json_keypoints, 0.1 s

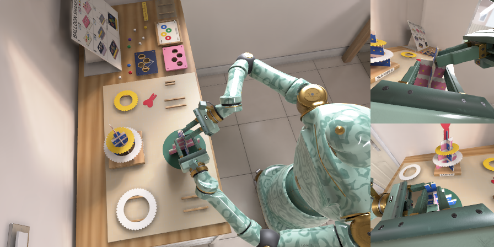R 617 -214 155, 84 20 -50, 23 -97 0, 23. L 629 -205 123, 23 -97 0, -97 -23 0, 59. Base. Camera 665 221 1128, -5 -44 -90, -99 17 -3
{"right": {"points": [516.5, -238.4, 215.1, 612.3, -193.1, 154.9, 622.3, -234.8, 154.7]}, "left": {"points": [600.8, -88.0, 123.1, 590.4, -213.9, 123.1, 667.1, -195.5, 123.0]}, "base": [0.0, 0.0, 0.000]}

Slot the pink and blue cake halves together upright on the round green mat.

{"right": {"points": [518.2, -238.1, 214.3, 615.7, -204.0, 152.3, 620.5, -223.9, 152.2]}, "left": {"points": [601.6, -88.2, 120.8, 596.0, -212.9, 120.4, 663.1, -196.9, 120.3]}, "base": [0.0, -0.1, -0.001]}
